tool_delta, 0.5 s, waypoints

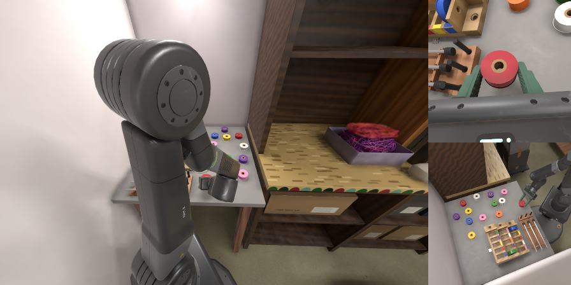R -34 551 434, -30 67 68, 95 23 19, 55. Base. Camera 618, 0 60 80, 100 0 0

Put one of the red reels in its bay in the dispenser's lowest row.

R560442501510474554495 B500500500
